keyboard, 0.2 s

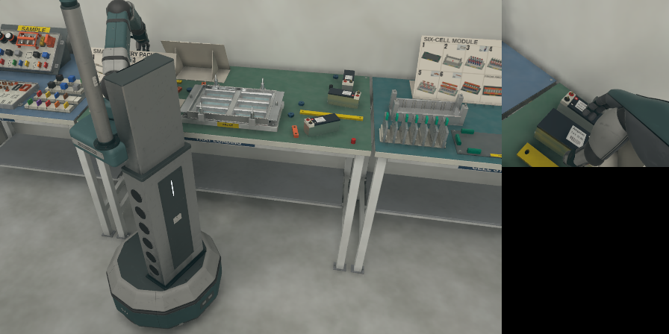R -588 987 2177, -19 98 3, 17 0 99, 69, tips 15 5 124, 21 89 125, 4 89 125. Base. Camera 1947, -1 63 78, 100 1 0

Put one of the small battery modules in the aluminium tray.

> f11 w5 e1 j1
